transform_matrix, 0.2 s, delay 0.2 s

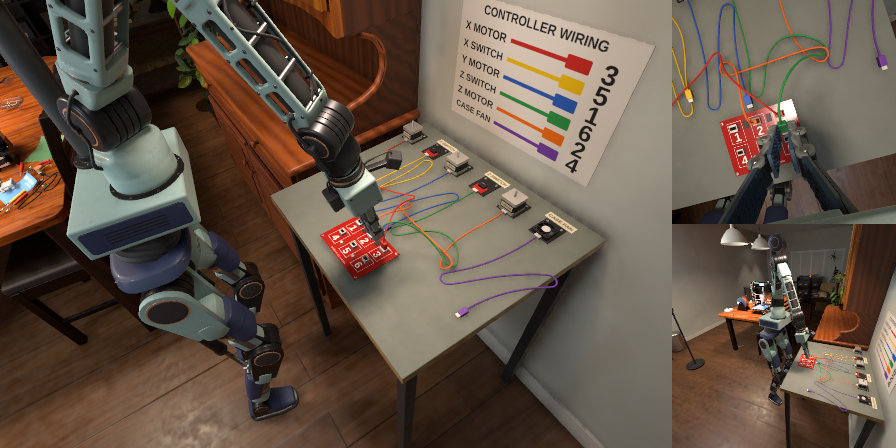R 419 -243 932, 25 7 -97, 11 -99 -4, 11. Base. Camera 227 -716 1507, 16 66 -73, 92 -36 -12
matrix: 0.962 0.108 0.251 0.419 0.094 -0.993 0.067 -0.243 0.256 -0.041 -0.966 0.932; gripper: 0.011
base: 0.000 0.000 0.000

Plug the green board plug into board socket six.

matrix: 0.866 0.134 0.483 0.397 0.096 -0.990 0.103 -0.241 0.492 -0.043 -0.870 0.918; gripper: 0.000
